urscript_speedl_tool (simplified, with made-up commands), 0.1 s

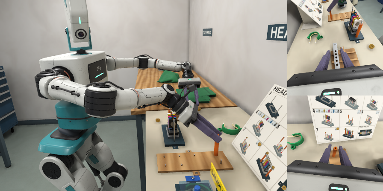R 262 397 684, 74 63 -25, -32 0 -95, 32. L 259 406 1077, 0 68 -73, -100 0 1, 44. Base. Camera 489, -2 30 95, 100 6 0

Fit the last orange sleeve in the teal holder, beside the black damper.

right: speedl(in_tool([-0.005, 0.000, 0.004, 0.00, 0.00, 0.00]), a=5)
right: rq_move(254)
left: speedl(in_tool([0.000, 0.000, 0.000, 0.00, 0.00, 0.00]), a=5)
left: rq_move(168)
set_base([0.000, 0.000, 0.00])
